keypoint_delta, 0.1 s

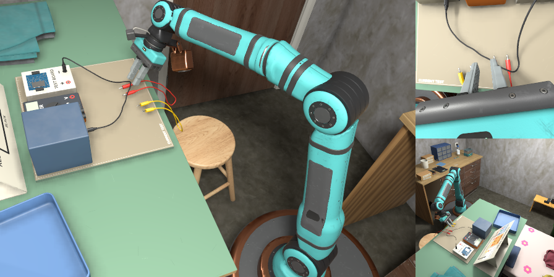R -110 890 944, -42 85 -33, -60 2 80, 22. Camera 986, 11 77 63, 99 -14 0

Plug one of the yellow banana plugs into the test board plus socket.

R546512469494504514501503519
